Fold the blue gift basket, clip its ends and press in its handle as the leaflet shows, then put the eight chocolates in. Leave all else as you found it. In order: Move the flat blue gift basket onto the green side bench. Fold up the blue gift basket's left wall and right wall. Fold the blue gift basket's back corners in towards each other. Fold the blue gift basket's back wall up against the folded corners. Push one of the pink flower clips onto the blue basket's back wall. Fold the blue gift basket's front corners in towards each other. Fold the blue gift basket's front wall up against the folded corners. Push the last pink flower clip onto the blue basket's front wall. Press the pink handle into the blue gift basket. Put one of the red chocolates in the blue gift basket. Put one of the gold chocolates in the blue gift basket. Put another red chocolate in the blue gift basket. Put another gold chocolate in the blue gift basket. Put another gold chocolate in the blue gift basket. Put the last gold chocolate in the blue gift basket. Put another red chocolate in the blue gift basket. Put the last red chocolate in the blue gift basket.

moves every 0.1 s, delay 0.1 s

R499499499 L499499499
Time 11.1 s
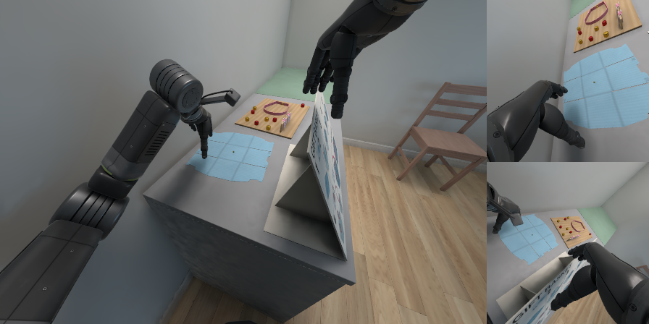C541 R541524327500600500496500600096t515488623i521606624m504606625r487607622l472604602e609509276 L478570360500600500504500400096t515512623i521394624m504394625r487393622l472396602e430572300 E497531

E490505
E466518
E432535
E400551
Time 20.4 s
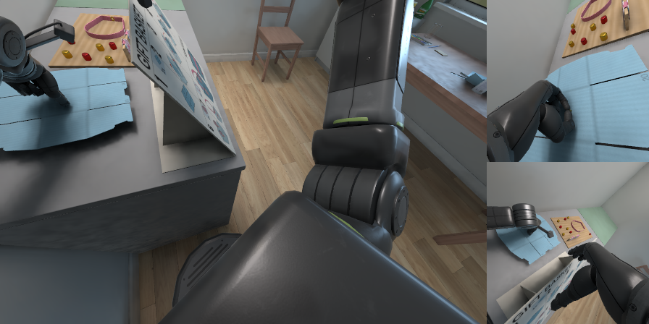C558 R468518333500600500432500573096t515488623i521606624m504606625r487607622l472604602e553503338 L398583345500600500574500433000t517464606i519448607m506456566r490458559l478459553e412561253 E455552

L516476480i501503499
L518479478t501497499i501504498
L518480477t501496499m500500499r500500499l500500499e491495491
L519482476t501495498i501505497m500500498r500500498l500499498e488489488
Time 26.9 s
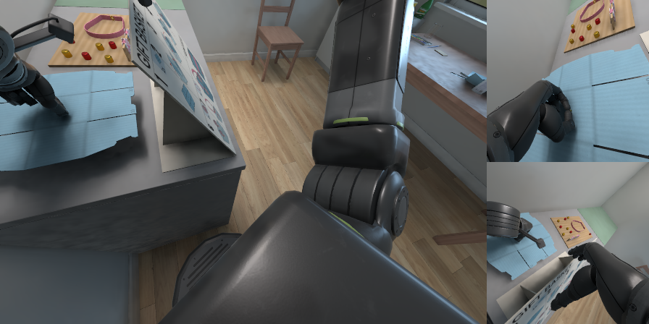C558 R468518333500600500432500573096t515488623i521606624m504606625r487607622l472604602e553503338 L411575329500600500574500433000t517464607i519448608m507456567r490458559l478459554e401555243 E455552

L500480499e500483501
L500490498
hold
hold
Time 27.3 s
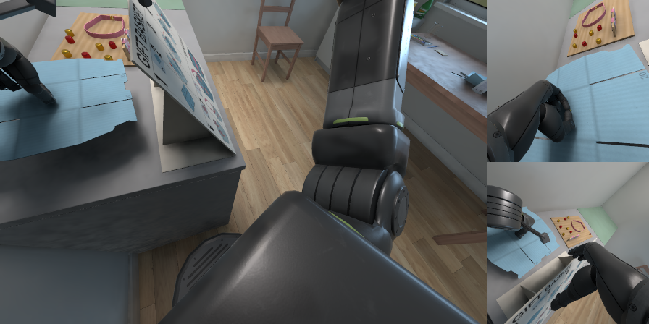C558 R468518333500600500432500573096t515488623i521606624m504606625r487607622l472604602e553503338 L411568329500600500574500433000t517464606i519448608m507456567r490458559l478459554e402548244 E455552

L500499499
R500498498 L500498499
R501494498e497499501 L501494499e503500501
R501488497e496496502 L501487498e506498501
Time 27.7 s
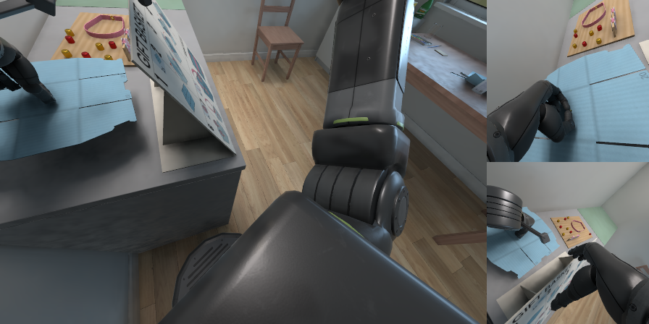C558 R468518333500600500432500573096t515488623i521606624m504606625r487607622l472604602e553503338 L411568329500600500574500433000t517464606i519448608m507456567r490458559l478459554e402548244 E455552

R502481497501500501500e496491501 L501481498e509493501
R501477497e496487500 L500477497501500501500e511488500
R501473497e496483498 L501473498e512484500
R500471498e495480497 L500470499e512480501
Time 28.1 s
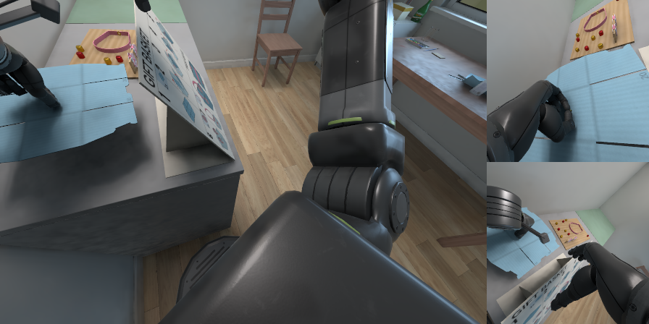C557 R466518335499600501431499573096t515488623i521606624m504606625r487607622l472604602e548508342 L408568332499600501574501433000t517464606i519448608m507456567r490458559l478459554e402553247 E455552

R500475498e497480497 L500475499e511480500
R499476499e498480497 L500476499e510480499
R499476499e499479497 L500476499e509480499
R500476499e499479497 L500476498e509480500
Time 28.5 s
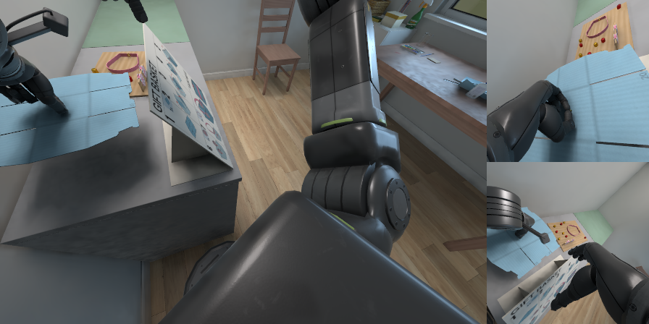C556 R461518339499600500431499572096t515488623i521606624m504606625r487607622l472604602e543511345 L404568336499600501574501433000t517464606i519448608m507456567r490458559l478459554e402556250 E455552

R500477498e500480497 L500478498e508480499
R500478499e500480497 L500478499e508480499
R499479499e499480498 L499479499e508480500
R499476499e499479497 L499477499e508479501
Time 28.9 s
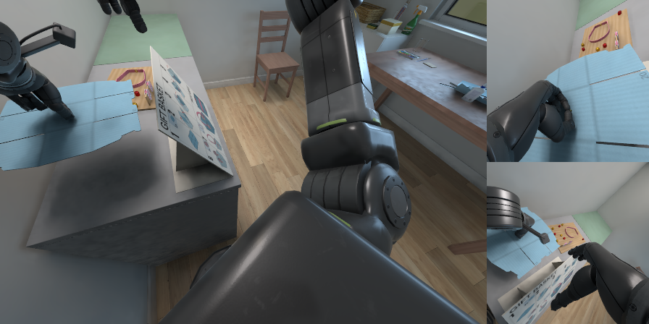C554 R458519342499600500431499572096t515488623i521606624m504606625r487607622l472604602e540511347 L401569339499600501574501433000t517464606i519448608m507456567r490458559l478459554e403557253 E455552

R499477498e499480498 L500477499500500500500e507480501
R500478499e499481498 L500479498e507481501
R500479499e499481499 L500479498e507481501
R500477499e498479499 L500477499500500500500e507480501
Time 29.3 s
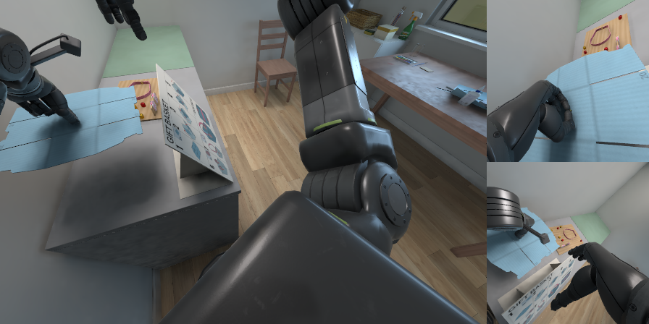C553 R456520345499600500431499572096t515488623i521606624m504606625r487607622l472604602e537514348 L398570341499600500575501433000t517464606i519448608m507456567r490458559l478459554e403560255 E455552

R499477498500500499500e498479499 L500477499e507480502
R499477498e497479499 L500476499e507480502
R499478498e498480500 L499478498e507482502
R500480499e500482501 L500482498e506485502
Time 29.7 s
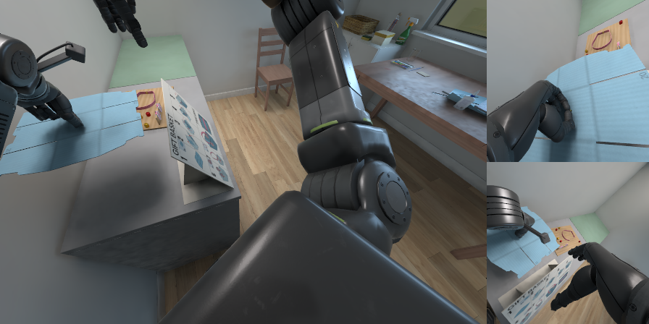C552 R454522347500600500431500572096t515488623i521606624m504606625r487607622l472604602e535515350 L396571343499600500574501433000t517464606i519448608m507456567r490458559l478459554e404562257 E455552

R500486499e499487502 L500486498e506490502
R500492499 L500492499e505497502
Le504501503
R500498498 L500499498
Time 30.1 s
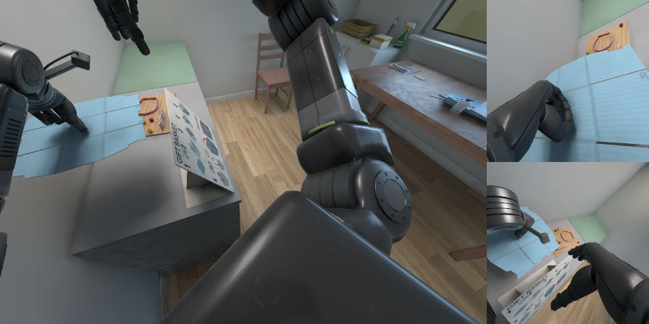C552 R453524348500600500431500572096t515488623i521606624m504606625r487607622l472604602e534517351 L396574344499600500575501433000t517464606i519448608m507456567r490458559l478459554e406564258 E455552

hold
hold
L500498498500500499500
hold
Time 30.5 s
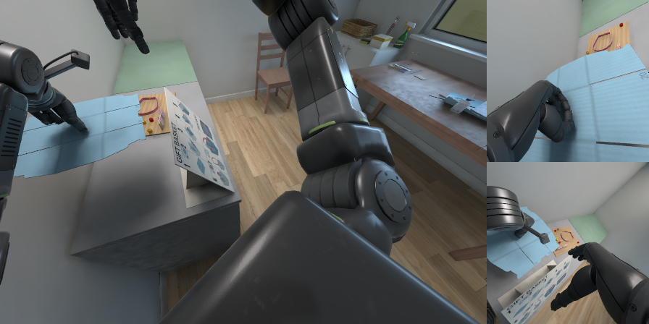C552 R453524348500600500431500572096t515488623i521606624m504606625r487607622l472604602e534516351 L396574343499600500575501433000t517464606i519448608m507456567r490458559l478459554e406565258 E455552

B497495504
B492486510
B486475518
B481465524
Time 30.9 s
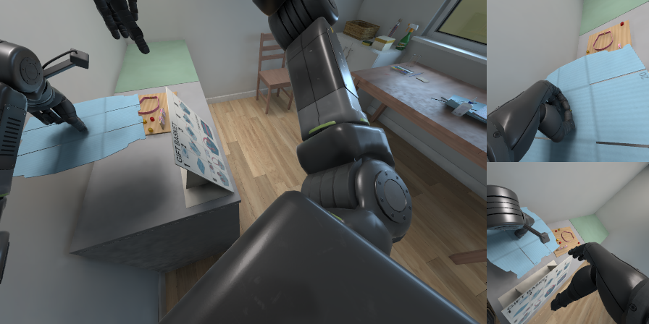C552 R453524347501600500431500572096t515488623i521606624m504606625r487607622l472604602e536516350 L396574343501600500575499433000t517464606i519448608m507456567r490458559l478459554e407564259 E455552

L507497501500500501500 B476456530
B472449536
B470444540
B469441542
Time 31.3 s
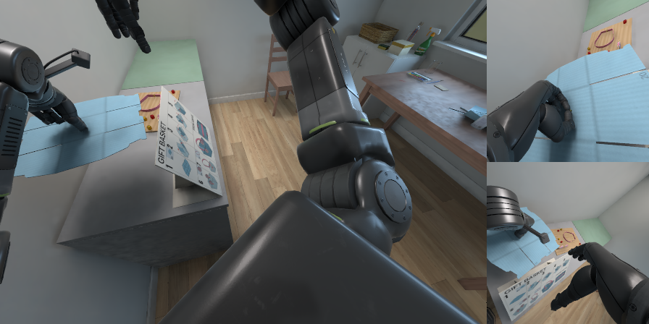C552 R454523347500600500431500572096t515488623i521606624m504606625r487607622l472604602e533516350 L396573343500600500575500433000t517464606i519448608m507456567r490458559l478459554e404565260 E455552

B468439543
B468439543
B469442540
B471447537
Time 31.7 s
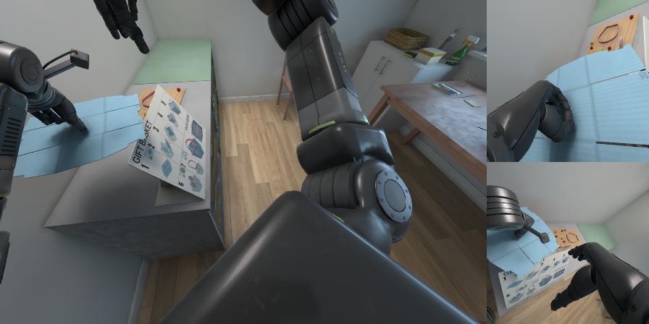C552 R453524348500600500431500572096t515488623i521606624m504606625r487607622l472604602e532516349 L396574344500600500575500433000t517464606i519448608m507456567r490458559l478459554e403564259 E455552

B474453533
B479461528
B484470521
B489480515
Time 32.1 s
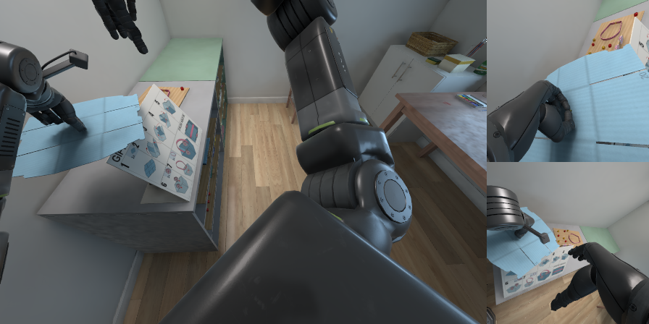C552 R452523347500600500431500572096t515488623i521606624m504606625r487607622l472604602e531516350 L395573343500600500575500433000t517464606i519448608m507456567r490458559l478459554e403565258 E455552

B495491507
L498499498 B499495505
B500490509
B500480518
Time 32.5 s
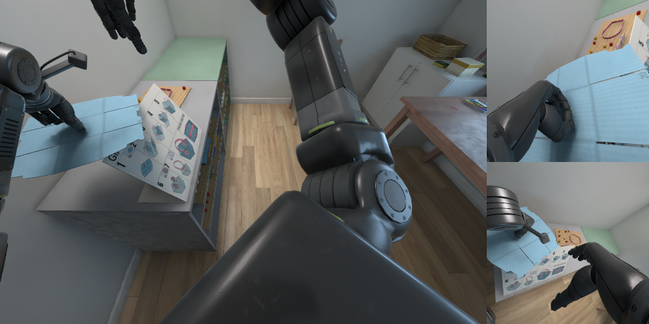C552 R452523347500600500431500572096t515488623i521606624m504606625r487607622l472604602e533516350 L395574343500600500575500433000t517464606i519448608m507456567r490458559l478459554e406565258 E455552

B500470527
R509499504499500501500 B500461535
B501453541
B501447546
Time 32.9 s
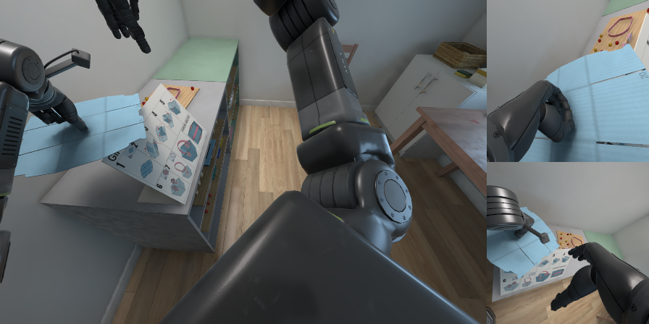C552 R454523348500600500431500572096t515488623i521606624m504606625r487607622l472604602e535517349 L396573344500600500575500433000t517464606i519448608m507456567r490458559l478459554e406564259 E455552

B502443551
B502442553
B502441554
B502440555
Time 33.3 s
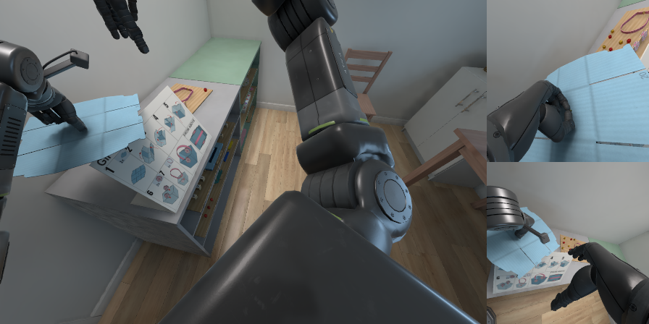C552 R453524348500600500431500572096t515488623i521606624m504606625r487607622l472604602e533517351 L395573344500600500575500433000t517464606i519448608m507456567r490458559l478459554e406564259 E455552

B502442552
B502445549
B501450545
B501457539
